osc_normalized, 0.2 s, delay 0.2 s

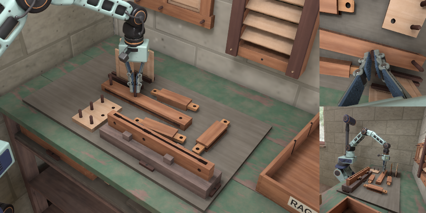R 538 -302 87, -1 0 -100, -22 97 0, 9. Base. Camera -476 -742 878, 74 25 -62, 33 -94 2

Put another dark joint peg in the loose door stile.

[0.000, 0.000, -0.003, 0.000, 0.000, 0.000, 1.00, 0.000, 0.000, 0.000]
